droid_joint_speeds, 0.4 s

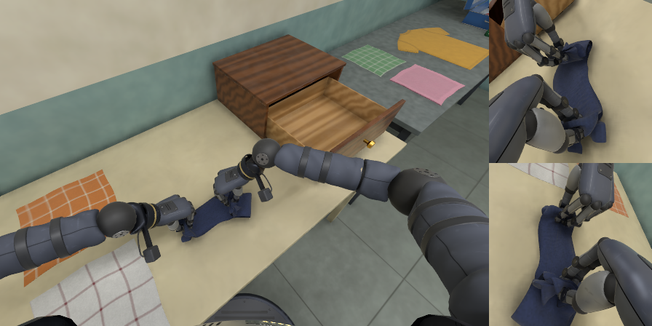R joints 57 22 -83 90 82 -53 -38, 443 47 32, 0 0 -100, -11 99 0, 2, tips 15 34 125, 24 50 125, 6 51 126, -10 42 57, -22 41 52. L joints 25 64 -66 124 37 -35 16, 374 167 17, 4 -5 -100, -64 76 -7, 3, tips 14 -30 125, 24 -48 125, 6 -48 126, -10 -43 57, -22 -41 52. Torso joints 756. Base. Head 0 53. Camera 125 0 640, 61 0 -79, 0 -100 0

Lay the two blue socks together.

[-0.01, -0.20, -0.05, -0.23, 0.07, 0.00, -0.16, 0.95, -0.001, -0.031, 0.006, 0.004, 0.033, 0.006, 0.000, 0.032, 0.005, 0.002, -0.007, 0.007, 0.001, 0.000, 0.008, 0.00, 0.00, 0.00, 0.01, 0.00, -0.01, 0.00, 1.00, 0.000, 0.000, 0.000, 0.000, 0.000, 0.000, 0.000, 0.000, 0.000, 0.000, 0.000, 0.000, 0.000, 0.000, 0.000, -0.003, 0.000, 0.000, 0.000, 0.00, 0.00]
